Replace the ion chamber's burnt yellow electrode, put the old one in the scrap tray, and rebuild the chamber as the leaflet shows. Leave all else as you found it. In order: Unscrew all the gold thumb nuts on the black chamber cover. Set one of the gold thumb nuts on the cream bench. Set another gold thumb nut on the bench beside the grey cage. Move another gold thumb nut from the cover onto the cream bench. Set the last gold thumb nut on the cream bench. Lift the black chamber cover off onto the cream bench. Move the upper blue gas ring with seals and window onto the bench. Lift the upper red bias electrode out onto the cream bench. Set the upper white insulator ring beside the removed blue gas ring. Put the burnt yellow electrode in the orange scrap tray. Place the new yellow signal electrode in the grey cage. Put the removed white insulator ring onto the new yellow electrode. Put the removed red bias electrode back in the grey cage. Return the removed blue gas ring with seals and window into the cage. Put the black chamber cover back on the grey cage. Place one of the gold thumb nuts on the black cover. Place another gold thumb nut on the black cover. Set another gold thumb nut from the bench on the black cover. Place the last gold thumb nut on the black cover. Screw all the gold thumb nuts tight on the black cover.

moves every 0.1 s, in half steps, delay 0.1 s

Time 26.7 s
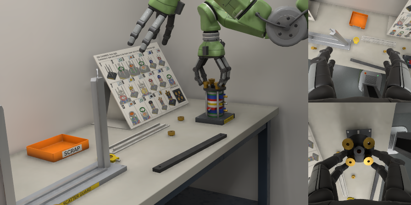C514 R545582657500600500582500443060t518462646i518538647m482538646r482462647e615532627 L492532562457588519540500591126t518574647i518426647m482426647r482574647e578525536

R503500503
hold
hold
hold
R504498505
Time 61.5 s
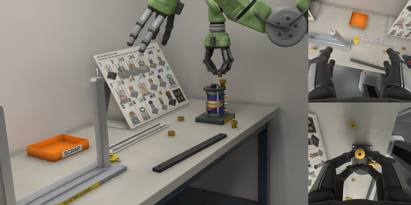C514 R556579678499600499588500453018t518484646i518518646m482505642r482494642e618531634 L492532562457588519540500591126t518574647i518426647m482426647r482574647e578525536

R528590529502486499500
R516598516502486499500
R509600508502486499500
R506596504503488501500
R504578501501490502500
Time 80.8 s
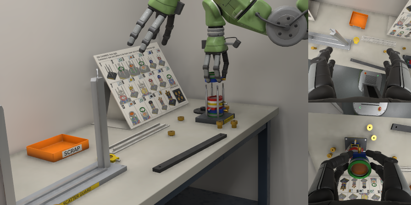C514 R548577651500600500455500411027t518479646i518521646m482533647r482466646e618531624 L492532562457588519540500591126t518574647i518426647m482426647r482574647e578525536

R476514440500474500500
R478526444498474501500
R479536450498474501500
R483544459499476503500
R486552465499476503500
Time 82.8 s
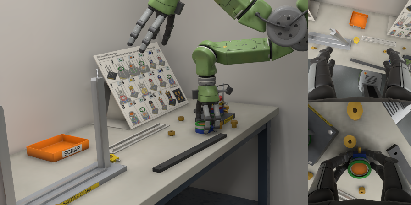C514 R538616628500600500520500402030t518477646i518523646m482534647r482465647e613540619 L492532561457588519540500591126t518574647i518426647m482426647r482574647e578525536

Rt500492500i500508500m500507500r500493500
Rt500486500i500514500m500513500r500487500
Rt500487500i500513500m500514499r500486499
R504484501i500509500m500512499r500488499
R503462501m500506499r500492499
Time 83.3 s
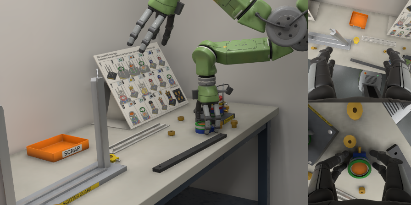C514 R538616628500600500520500402057t518463646i518536646m482546646r482453646e614540619 L492533561457588519540500591126t518574647i518426647m482426647r482574647e578525536

R502432508500492500500i500502500m500498500r500501500
R504410513500480500500t500498500i500502500m500498501r500503501
R507402523501470497500m500494501r500507501
R510400530501464497500m500494500r500506500
R509400535499462498500m500495500r500505500
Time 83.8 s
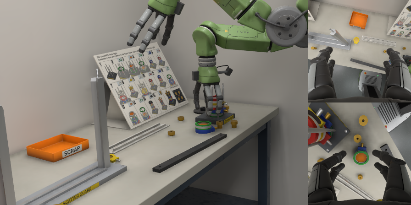C514 R539595632500600500536500407063t518460646i518539646m482546647r482453646e615535620 L492532561457588519540500591126t518574647i518426647m482426647r482574647e578525536

R511402539499462498500m500495500r500505500
R512402542499462498500t500503500i500497500
R513404546501464497500t500500501i500501500m500498500
R516410554501464497500i500501500r500502500
R519420559501464497500t500499500
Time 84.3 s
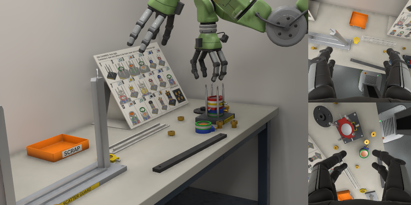C514 R542568643500600500566500425062t518461647i518539646m482540647r482459646e614523624 L492532561457588519540500591126t518574647i518426647m482426647r482574647e578525536

R517466560500466500500
R516528556500470500500
R513576540501478497500
R507598521502490499500
R503606510e510536499
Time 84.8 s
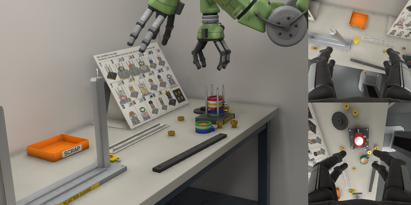C514 R545572656501600500583499445064t518460647i518540646m482540647r482460646e615525628 L492532562457588519540500591126t518574647i518426647m482426647r482574647e578525536

R503606501501500502500
R504590499
R504568499t500501500i500499500m500499500r500501500
R502540499t500507500i500493500m500493500r500507500
R500516500t500512500i500488500m500488500r500512500
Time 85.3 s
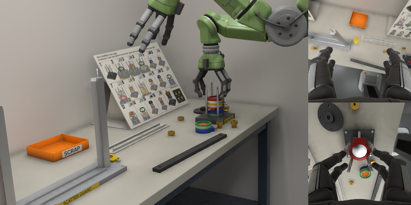C514 R546596657501600500583499445063t518461647i518540646m482540647r482460646e616532627 L492532561457588519540500591126t518574647i518426647m482426647r482574647e578525536

Rt500512500i500488500m500488500r500512500
Rt500505500i500501500m500488500r500512500
Rt500503499i500494499m500498499r500501499
Rt500506498i500489498m500497498r500503498
Rt500505498
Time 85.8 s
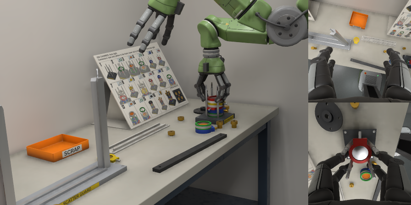C514 R545597657500600500583500445053t518467647i518536647m482526646r482473646e616532627 L492532561457588519540500591126t518574647i518426647m482426647r482574647e578525536

Rt500509498i500487498m500495499r500505499
hold
R502492499m500497500
R502476499
R502452499
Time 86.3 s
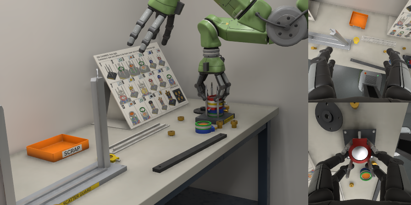C514 R545595657500600500583500445051t518468646i518535647m482522645r482478645e617531627 L492533562457588519540500591126t518574647i518426647m482426647r482574647e578525536

R501426497
R504412499500504500500
R511412503499516498500
R524426509499528498500
R544454517499534498500
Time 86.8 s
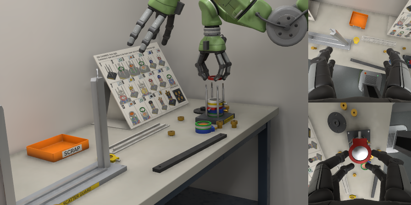C514 R548574658499600500577501436051t518468646i518535647m482522645r482478645e618525627 L492533561457588519540500591126t518574647i518426647m482426647r482574647e578525536

R559486525499534498500
R566518527499534498500
R566542527499534498500
R561556524499534498500
R554562522500534500500
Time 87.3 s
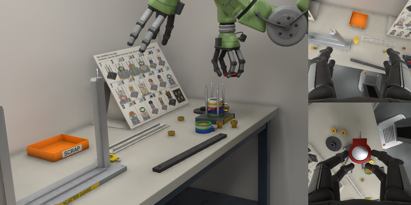C514 R564580665500600500552500415051t518468646i518535647m482522645r482478645e628530625 L492532562457588519540500591126t518574647i518426647m482426647r482574647e578525536

R549564520502534499500
R546568519502534499500
R538572515500532500500
R529580512500528500500
R517586507502520499500
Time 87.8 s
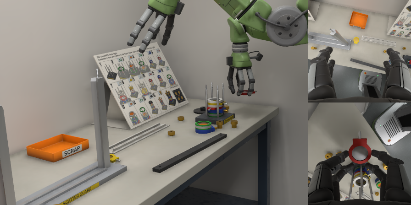C514 R575600670500600499524499403051t518468646i518535647m482522645r482478645e635538623 L492532561457588519540500591126t518574647i518426647m482426647r482574647e578525536

R509586501
R504568499501502502500
R501546497
R501522497
R502506499t500505499i500492499
